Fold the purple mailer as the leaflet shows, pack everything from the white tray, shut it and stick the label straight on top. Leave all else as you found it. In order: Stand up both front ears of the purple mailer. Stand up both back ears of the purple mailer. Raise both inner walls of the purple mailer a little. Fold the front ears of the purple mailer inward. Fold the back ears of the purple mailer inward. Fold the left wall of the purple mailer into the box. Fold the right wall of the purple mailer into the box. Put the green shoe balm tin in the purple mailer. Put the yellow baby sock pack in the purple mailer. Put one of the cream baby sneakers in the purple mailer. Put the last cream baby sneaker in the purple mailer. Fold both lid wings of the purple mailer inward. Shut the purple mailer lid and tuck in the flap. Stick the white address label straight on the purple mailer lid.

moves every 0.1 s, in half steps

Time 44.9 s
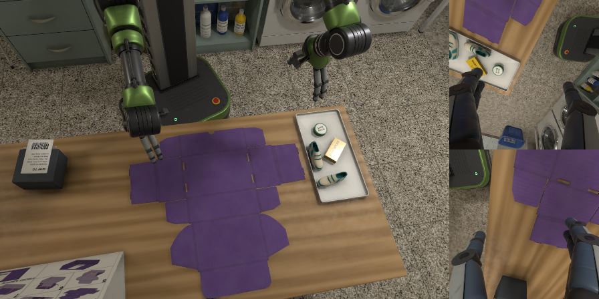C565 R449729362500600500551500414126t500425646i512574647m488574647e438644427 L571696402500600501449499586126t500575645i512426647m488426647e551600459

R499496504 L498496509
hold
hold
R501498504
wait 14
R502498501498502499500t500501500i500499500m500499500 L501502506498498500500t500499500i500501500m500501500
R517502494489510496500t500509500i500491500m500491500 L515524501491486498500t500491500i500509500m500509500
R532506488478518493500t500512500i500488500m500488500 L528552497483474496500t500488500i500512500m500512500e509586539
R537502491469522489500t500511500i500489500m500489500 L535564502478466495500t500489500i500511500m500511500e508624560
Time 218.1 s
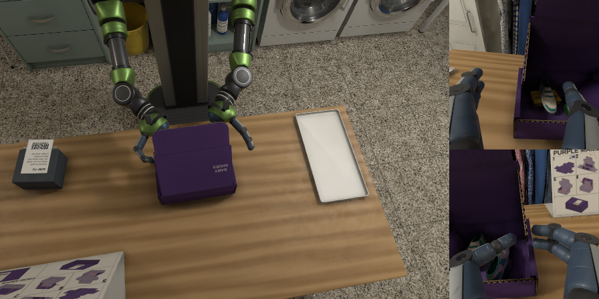C565 R461724341517519403402500483022t500480629i512519630m488519630e415676468 L513724354516519403401500484126t500575645i512426646m488426646e526676489

R494488528 L496488528
R489478550 L495478550500498502500
R477466561506502501500 L503466565507498503500
R464460558515502501500 L517458564513500503500
R448458531525500502500 L539454544524500505500
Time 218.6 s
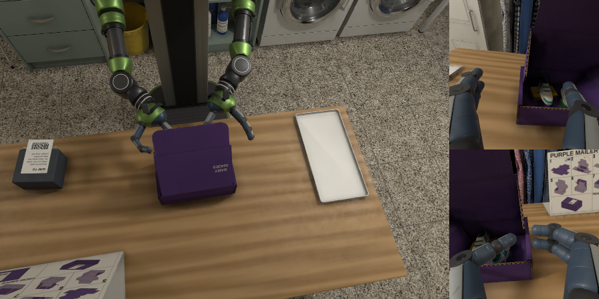C565 R458720349517522404401500483022t500480629i512519630m488519630e413675478 L513719363516523404401500483126t500575645i512426646m488426646e526674499

R435460503534500504500 L561456523532500507500
R426464483541500507500 L575460505541498507500
R420468476545502508500 L584464499545498506500
R418468474545502508500 L588464498546498505500
R423470477543502508500 L582466501545498506500
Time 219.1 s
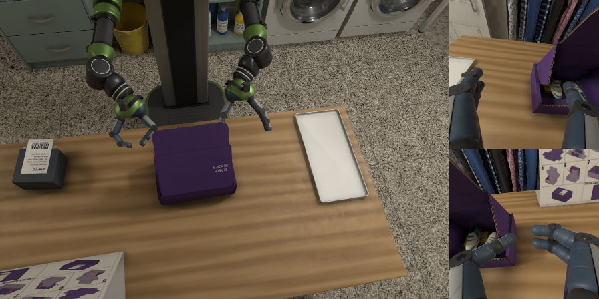C565 R446714348516544412402501482022t500480629i512519630m488519630e416675478 L525712365514544411401499484126t500575645i512426646m488426646e522674501

R443478487530502507500 L561474504531498503500
R468488493517502504500 L534486504519498502500
hold
R497496503
hold
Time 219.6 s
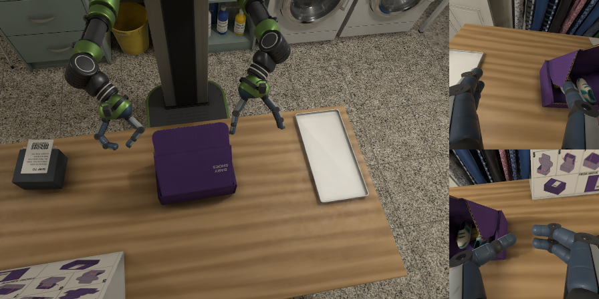C565 R437711345514558420401500483022t500480629i512519630m488519630e417676473 L534709365513559420401500483126t500575645i512426646m488426646e521675496

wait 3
R500500500
L498500500
R500500500
R500500502
hold
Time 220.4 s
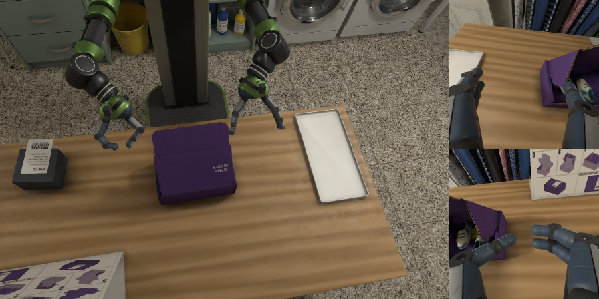C565 R437711345514558420401500483022t500480629i512519630m488519630e417676473 L534709365513559420401500483126t500575645i512426646m488426646e521675496

hold
R508480508497492513500t500505500i500495500m500495500 L518492465515502501500
R517460512491484525500 L535484430531504499500
R524444515488476536500m500495500 L546478399543506500500
R528438514487474540500t500505500i500495500m500495500 L541478388549506499500
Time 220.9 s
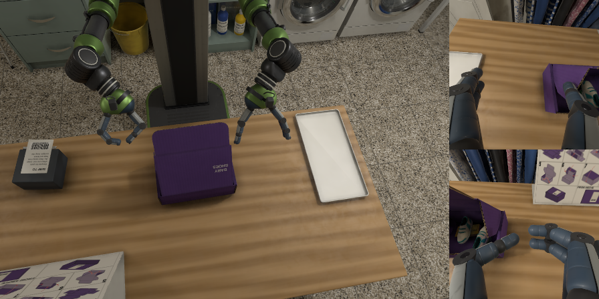C565 R440705347513556419404486475013t500485629i512514630m488514630e417676474 L539707354511570430401502486126t500575645i512426646m488426646e525676482

R528436516485472541500t500505500i500495500m500495500 L516482385551506500500
R527436518485472541500t500505500m500495500 L484488387552504502500
R525434521485472541500t500505500i500495500m500495500 L444494394548502505500
R525434519485472541500t500505500i500495500m500495500 L415502401545500506500
R526436516485472542500t500505500i500495500m500495500 L396506407543500506500
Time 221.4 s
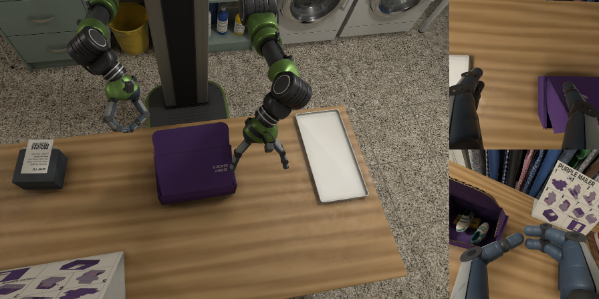C565 R445694350514552416417460462000t500491629i512508630m488508631e415676475 L534707334508589454401503489126t500575645i512426646m488426646e532670446

R530440513487472542500t500501500i500499500m500499500 L388512409539500507500
R535444510487472542500t500504497i500497498m500496498 L386522416534500506500
R542450504489472542500t500509494i500493496m500492496 L388538426530500505500
R551456498489472542500t500514489i500489493m500488493 L391560446521500503500
R557462491492474543500t500512492i500491495m500490494 L400580466513500503500
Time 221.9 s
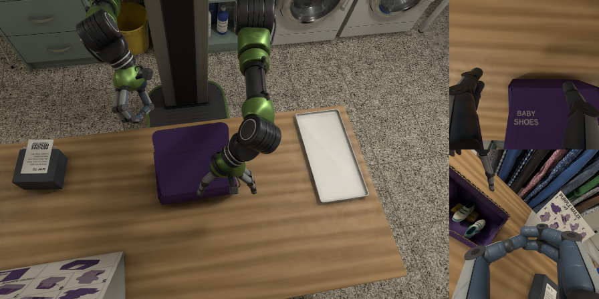C565 R453683351516549414444433452000t500498626i512503628m488502629e415676469 L510715317505598478401502489126t500575645i512426646m488426646e526654419

R566472484492474543500t500507496i500494498m500494497 L412592486
R576480476494474543500t500502500i500498500m500498499 L430590500
R583486470496474544500t500498502i500501501m500501501 L456576513
R589490467498474544500t500497502i500502501m500502501 L476558520
R592492464498474546500t500498501 L490536519
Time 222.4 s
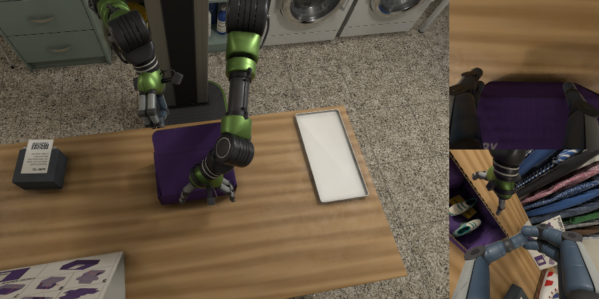C565 R467679346516550415472419448000t500496628i512504630m488504630e420676454 L499730316504598480401502489126t500575645i512426646m488426646e520646411

R592494464498474544500t500499500
R594494463496474544500i500499500m500499500
R587496469497474542500t500501500
R560506494499482531500
R529520526
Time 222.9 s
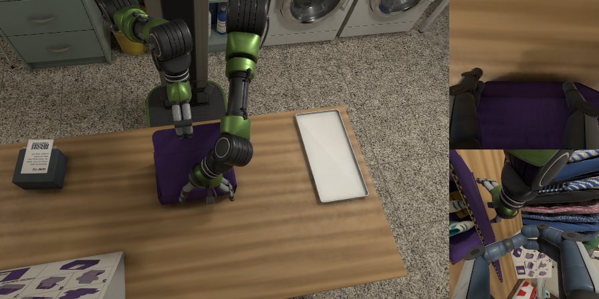C565 R484679339516553417506415447000t500496628i512504630m488504631e432673440 L498733318504598480401502489126t500575645i512426646m488426646e520647412

R503532549497496507500t500499500
R493540557t500499500
R489542556494500499500 L499498504
R490544554494500499500
R492548551487500497500t500501500
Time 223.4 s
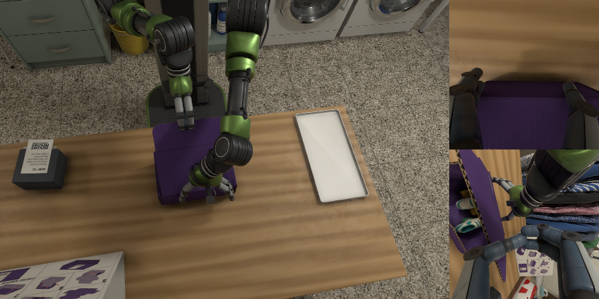C565 R484687350516551415509414450000t500495628i512504630m488504631e427675449 L498733318504598480401502489126t500575645i512426646m488426646e520647412

R493550547481500496500
R493550539470500495500
R493546530459500493500
R493546524453500491500t500500501
R496548517449500492500
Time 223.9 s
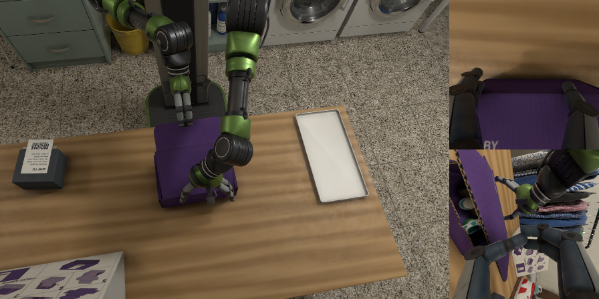C565 R483695356516534407506406467000t500496628i512504630m488504631e415676463 L498732317504598479401502489126t500574645i512426646m488426646e520646412

R498556509449498492500 Lt500501500
R502562500453498493500t500499501
R503566487463498492500 Lt500502500
R506564482476498495500 Lm500501501
R507558476489498496500
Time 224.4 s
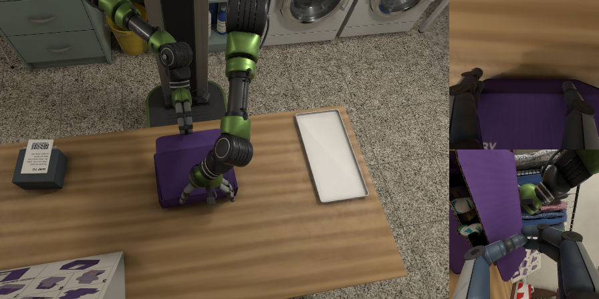C565 R483708356518506402501400494000t500496628i512504630m488504631e410676468 L498732317504598479401502488126t500575646i512426646m488425646e520646411

R506552474498498499500
R506550472504500501500
R504548474509500502500 Lt500501499
R503548479513500503500
R503548487517500502500 Lm500502500
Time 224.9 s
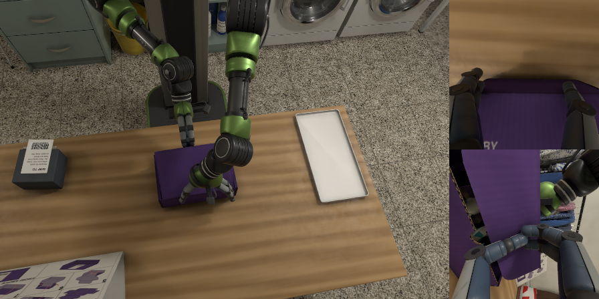C565 R484718351518511402502401490000t500497628i512505630m488504630e414676464 L498732317504598479401502489126t500575646i512426646m488426647e520646412

R502536491t500503499i500496498m500496498
R501522496509500502500t500508495i500493496m500492496
R501508496504500501500t500509494i500492495m500491495
Rt500505497i500494497m500494497
Rt500503498i500496498m500496498
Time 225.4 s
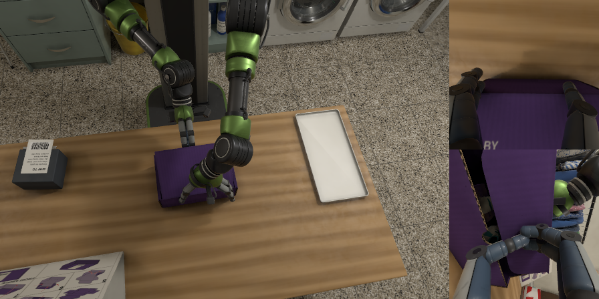C565 R484722350518516403503401484000t500498627i512503629m488503629e416676462 L498732317504598479401502489126t500575645i512426646m488427647e520646412

Ri500496498m500496498
R500498500t500504498 Lm500500501
Rt500505497i500495497m500495497 L497488507m500500501
R500498498 L495468503m500500501
R501498496 L489452513m500501500
R501496496 L479446532
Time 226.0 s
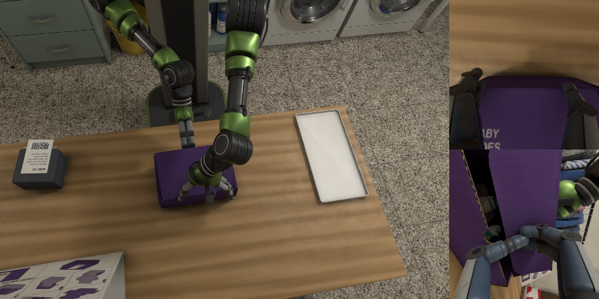C565 R484722349518516403503401484000t500498627i512503629m488503629e416676462 L497728318504598479401502489126t500576645i512426646m488427647e520648414

L476450553m500500499
R501496498 L479452567
L484452574
R501498496 L485452575
R501498496 L487464569m500499500
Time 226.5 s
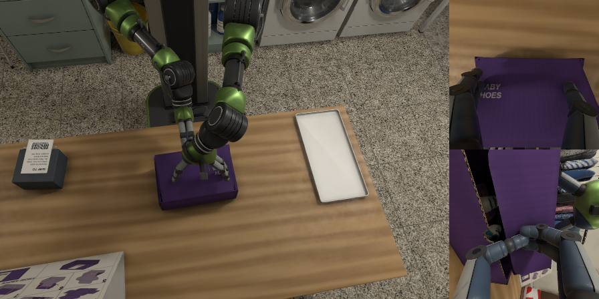C565 R484721349518516403503401484000t500498627i512503629m488502629e417676462 L493717330504598479401501489126t500576645i512426646m488426646e519660428

L492486551
L494504536t500499501
L496516526
Ri500495497m500495497 L497520521m500502501
L496522519
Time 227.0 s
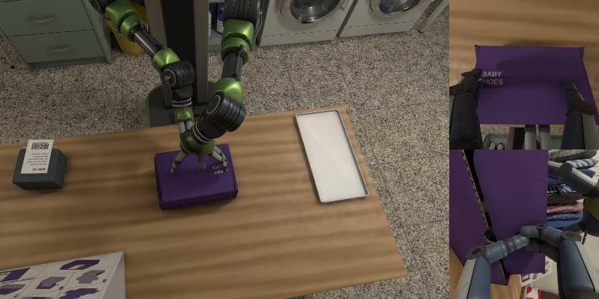C565 R484722349518516403503401484000t500498627i512503629m488502629e417676462 L492717335504598479401501489126t500576645i512426646m488424646e519664435

R500496508t500506496i500494497m500494497 L496524519t500498501
R497498523 L496524519m500503501
R488496546501500498500 L499528521
R476490573506502492500t500505497i500495498m500495498 L498532519m500504501
R459486579515506486500t500504498i500496498m500496498 L499534515
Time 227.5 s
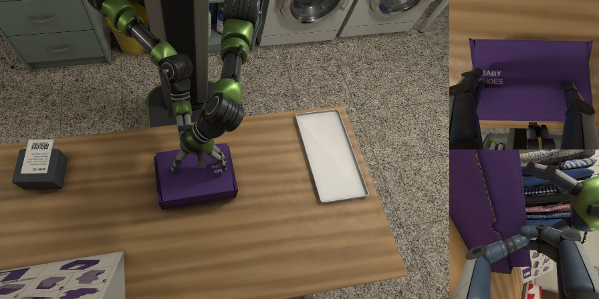C565 R482721356518518403501402482000t500498627i512503629m488502630e413676465 L492722337504598479401502489126t500576646i512426646m488425646e519665437

R447484562522510478500t500503498 L497538515t500498500m500503501
R438484535529514473500t500502499i500497498m500497498 L499540513
R436486515532514470500 L498538511
R438486506534516469500t500503498 L499532506
R437486504534516469500
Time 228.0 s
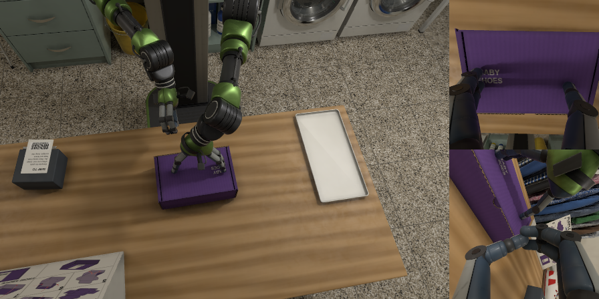C565 R469719362514535407480409463000t500498627i512503630m488503630e406675475 L492729339504598480401502489126t500575645i512426646m488426646e519666438

R437486504535516467500t500502500i500498499m500498499 L501510504
R435486505535514467500t500500501i500499500m500500499 Lm500503502
R435486503533514467500t500498501i500501500m500501500
R437486503533514467500t500497501i500502500m500502500
R447488502529512473500i500501500m500501500
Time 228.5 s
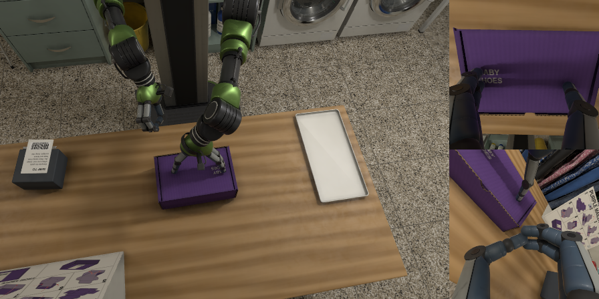C565 R456717363515553417457427446000t500496628i512504630m488504630e409674480 L491729339504598479401502489126t500575645i512426646m488426647e519666438

R468490503t500499500
Ri500499500m500499500 Lt500500501
hold
hold
R500498500500502500500
Lm500503500
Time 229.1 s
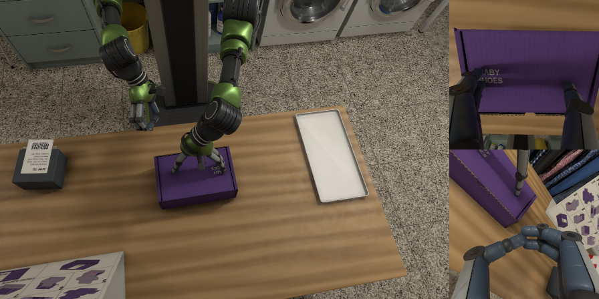C565 R453716363516557419452433443000t500495628i512504630m488504631e411674481 L492729339504598479401502489126t500575646i512426646m488426647e519666438

hold
Rt500501500
Lt500499499
hold
Rm500499499
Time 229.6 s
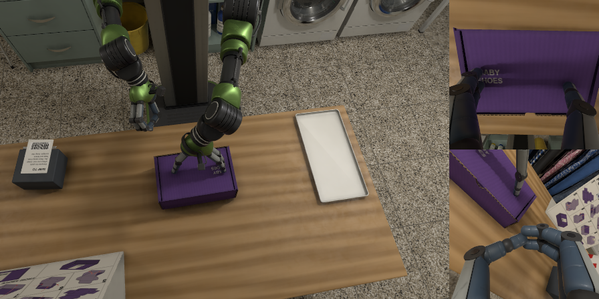C565 R453716363515557419452433443000t500496628i512504631m488504631e411674480 L492729339504598479401501489126t500575645i512426646m488426646e519666438

hold
Lm500503502
Rt500500501
hold
Lt500500501
hold
R500500502
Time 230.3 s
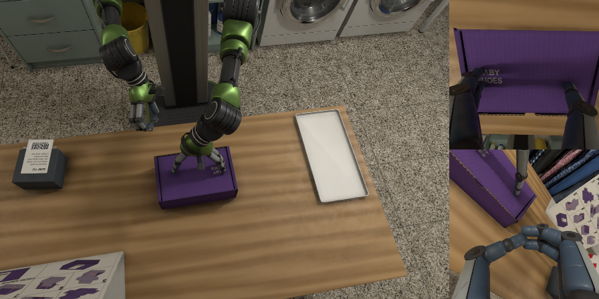C565 R453716363515557419452433443000t500496629i512504631m488504630e411674480 L492729339504598479401502489126t500575645i512426646m488426647e519666438

hold
Lm500503501
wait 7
Lt500499500
hold
hold
Lt500499501
hold
hold
hold
hold
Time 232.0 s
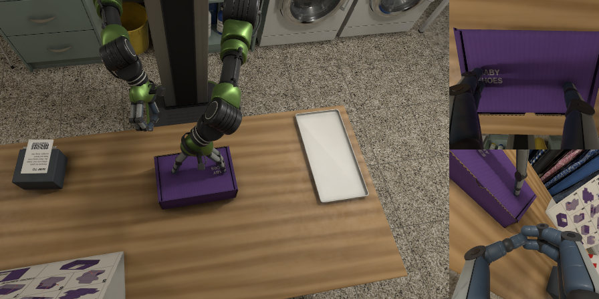C565 R453716363515557419452433443000t500496629i512504631m488504630e411674480 L492729339504598479401502489126t500575646i512426646m488426647e519666438

Lt500500499m500499500
Lm500499500
Lm500501500
Lm500501500
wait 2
Lt500500501
hold
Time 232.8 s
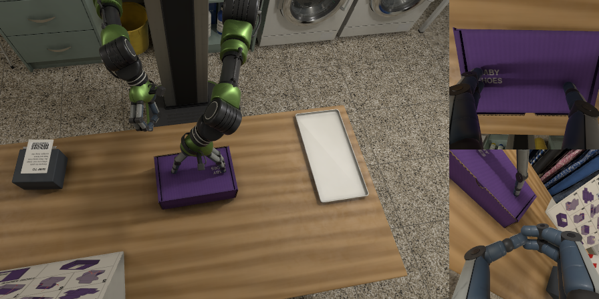C565 R453716363515557419452433443000t500496629i512504631m488504630e411674480 L491729339504598479401502489126t500575645i512426646m488425646e519666438

hold
Rm500499500 Lm500501501
Rt500494506i500505504m500507506
Rt500470518i500529517m500529517
Rt500447520i500554518m500554518 Lm500502501
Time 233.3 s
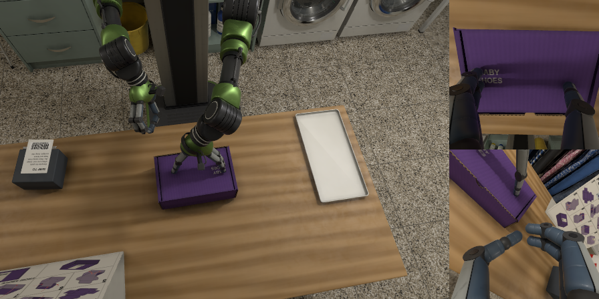C565 R453716363515557419452433443020t500481641i512518642m488519642e411674480 L491729339504598479401502489126t500575646i512426646m488425647e519666438

Rt500439511i500556513m500555511
Ri500544501m500544500
Rm500524496
Rt500490497i500512496m500512497
hold
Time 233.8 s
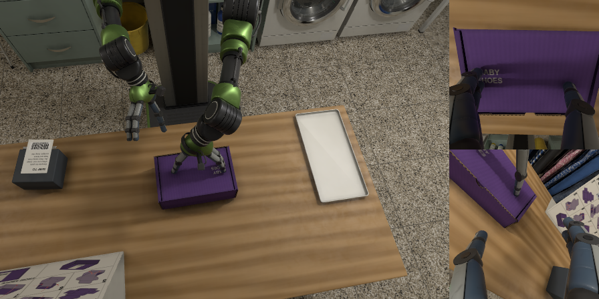C565 R453716363515557419452433443126t500428647i512571648m488572647e411674480 L492729339504598479401502489126t500575646i512426646m488426647e519666438

R496498501499498502500t500501499i500499499m500497500 L501500504t500495499i500505500m500506500
R471492492496492511500t500511500i500489500m500488500 L500482500t500495500
R445486484493486522500t500511500i500488500 L501462498i500505500m500505500
R424482475490480529500t500510499i500489499m500490499 L505442495t500495500i500505500m500505500
R415480473487478534500t500509499i500490499m500490499 L513434495499498502500t500495500i500505500m500505500
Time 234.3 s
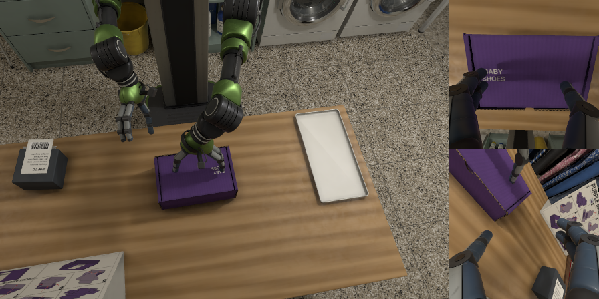C565 R445714360515556418464426443104t500438646i512559647m488559647e412675480 L492723338504598480401502489119t500569646i512433647m488433647e519666438

R411480472488476536500t500510500i500489500m500489500 L531444499499496502500i500505500
R412480474488478536500t500511500i500488500m500488500 L546460504497496505500t500495500i500504500m500504500
R410482476488478536500t500512500i500487500m500488500 L561474506497496507500t500496500i500505500m500504500
R409484478489480533500t500511500i500488500m500488500 L567482507496496509500t500496500i500505500m500504500
R406488485489484531500t500511500i500488500m500488500 L570486508496494509500t500496500i500505500m500504500
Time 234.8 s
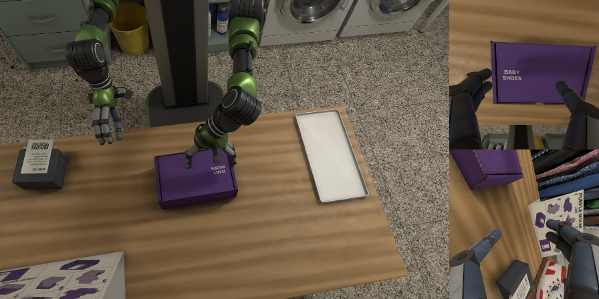C565 R429711355516553416490417446073t500453646i512544646m488544647e416675478 L500716339501598478401498487106t500563646i512440647m488439647e523667440

R406490491490488527500t500511500i500488500m500488500 L570490510496494507500t500496500i500505500m500504500
R403494500489490523500t500512500i500488500m500488500 L570490510496494507500t500496500i500505500m500504500
R403496508490494519500t500512500i500488500m500488500 L566490509496496507500t500496500i500505500m500504500
R405500516491496514500t500512500i500494500m500495500 L549494507t500496500i500505500m500504500
R406502520493500512500t500506500i500495500m500495500 L528496506499498502500t500496500i500505500m500505500
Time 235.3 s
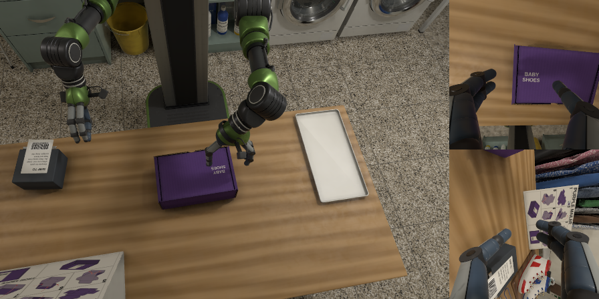C565 R408710354515548414507413452039t500472646i512527647m488528647e420675478 L514715340496597475402492484093t500556646i512448647m488445647e528669443

R407506526494502508500t500501500i500499500m500499500 Lt500496500i500505500m500505500
R408510530495506505500t500506498i500494499m500493499 Lt500496500i500505500m500505500
R410512536494508501500t500502500i500498500m500497500 Lt500496500i500505500m500505500
R411514540494508499500t500506498i500497499m500496499 Lt500496500i500505500m500505500
R413514541493508497500t500499500i500500501m500501500 Lt500496500i500505498m500505500
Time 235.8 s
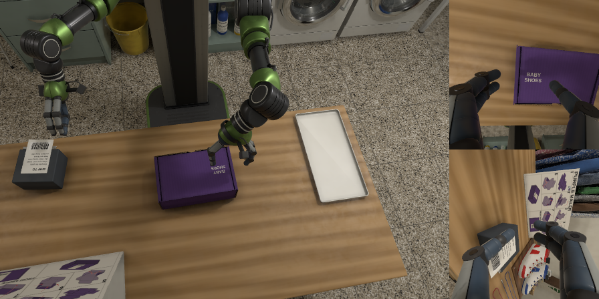C565 R389712360511545411507411455030t500476645i512523646m488523646e424675478 L515715340496597475402492483080t500551646i512455647m488452647e528669443

R413514541496508499500t500499500m500501500 Lt500496500i500505496m500505500
R413512541496510499500t500498501 Lt500495500i500506494m500505498
R413514541495510497500 Lt500495499i500505493m500505496
R413514541495510497500 Lt500495497i500504493m500505493
R417514540495510497500 Lt500495494i500504493m500504493
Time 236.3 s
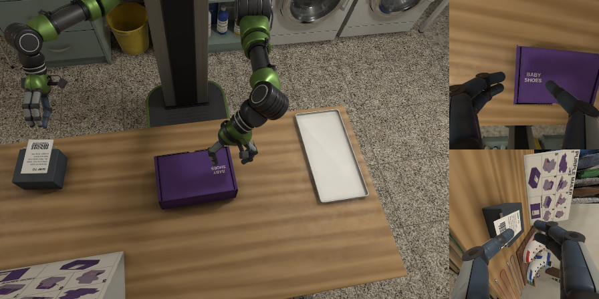C565 R372715368507542409503409458032t500475645i512524647m488524646e428675474 L515715340496597475402492483064t500543644i512464638m488461642e528669443

R441508528 Lt500495493i500504493m500504493
R467504518 Lt500496493i500504494m500504493
R487500507 Lt500496493i500504496m500505493
Lt500495493i500504498m500505494
Lt500495493i500504499m500505496
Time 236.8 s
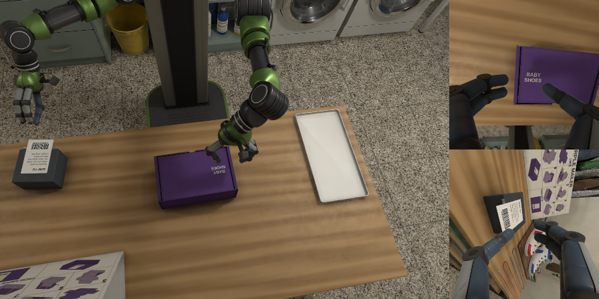C565 R365716370505541409501409459032t500475645i512524647m488524646e427675472 L515715340496597475402492483050t500536633i512470630m488468631e528669443

Lt500495495i500505500m500505498
Lt500495497i500505500m500505499
Lt500495499i500505500m500505500
Lt500495500i500505500m500505500
Lt500495500i500505500m500504500
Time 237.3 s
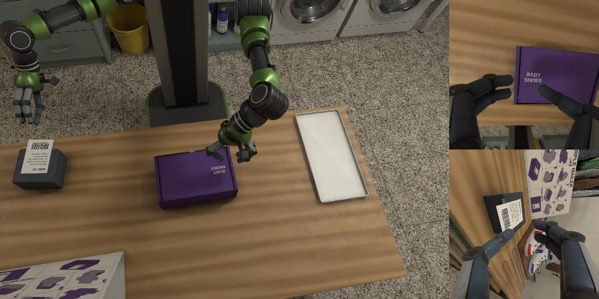C565 R365716370505541409501409459032t500475645i512524647m488524646e427675472 L515715340496597475402492483036t500528629i512477630m488475630e528669443

Lt500495500i500505500m500505500
Lt500495500i500505500m500504500
Lt500495500i500505500m500504500
Lt500495500i500505500m500504500
Lt500495500i500505500m500504500
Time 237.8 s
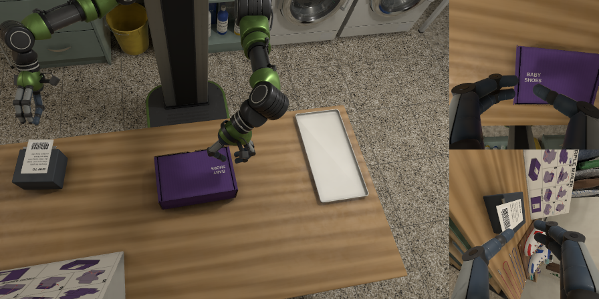C565 R365716370505541409501409459032t500475645i512524647m488524646e427675472 L515715340496597475402492483022t500521629i512484630m488481630e528669443

Lt500495500i500505500m500504500
Lt500495500i500505500m500504500
R501514504492500500500 Lt500495500i500505500m500504500
R500542502482500500500 Lt500495500i500505500m500504500
R500568502471500499500 Lt500495500i500505500m500504500
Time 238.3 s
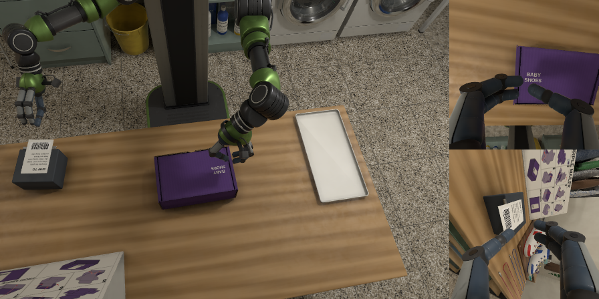C565 R366720370505536407501407464032t500475645i512524647m488524646e428675472 L515715340496597475402492483008t500514629i512491630m488486630e528669443

R500582502465500498500 Lt500495500i500505500m500504500
R501578494467500500500 Lt500495500i500504500m500504500
R499564480475502500500 Lt500495500i500503500m500504500
R502544465 Lt500495500m500504500
R502526456492500500500 Lm500504500
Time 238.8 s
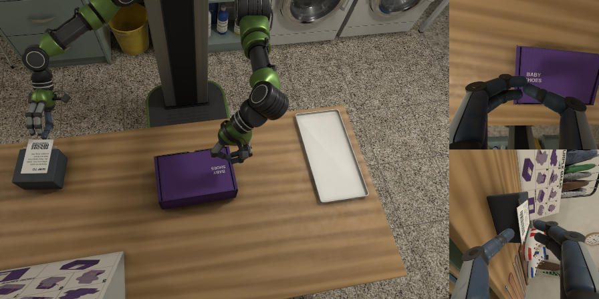C565 R366733366505518402501402482032t500475645i512524647m488524646e426676470 L515715340496597475402492483000t500506629i512495631m488492630e528669443

R503514458 Lm500504500
Lt500497498i500503499m500502499
Lt500490493i500508495m500506496
Lt500485488i500513492m500511493
Lt500489491i500509494m500508495
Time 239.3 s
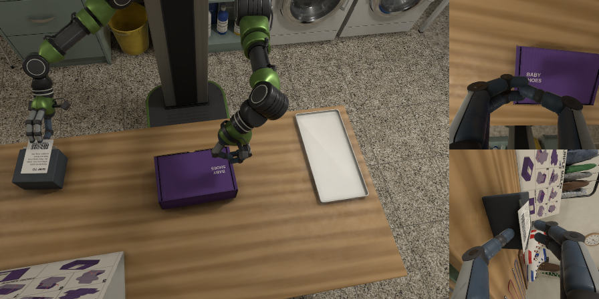C565 R366734361506517402501401483032t500475645i512524647m488524646e423676468 L515715340496597475402492483000t500501626i512498629m488496628e528669443

Lt500496498i500504498m500503499
Lt500501501i500501500m500499501
Lt500503502i500498501m500497502
hold
Rt500505500i500494499m500496500
hold
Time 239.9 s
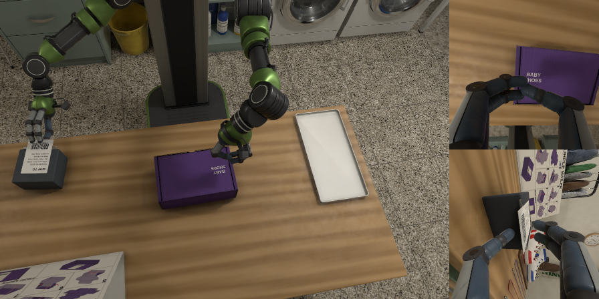C565 R366734361506517402501401483028t500477645i512522647m488523646e423676468 L515715340496597475402492483000t500504628i512496630m488494630e528669443

Rt500505500m500496500
R500498502t500505500i500495500m500496500
Rt500505500i500496500m500496500 Li500501500m500501500
Rt500505500i500496500m500496500
Rt500505500i500496500m500496500
